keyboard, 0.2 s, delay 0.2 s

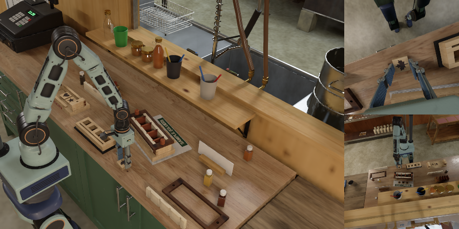R -167 1163 1157, 0 100 0, -62 0 79, 48. Base. Camera 2103, 3 61 79, 100 -4 0

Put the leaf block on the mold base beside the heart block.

> r28 x11
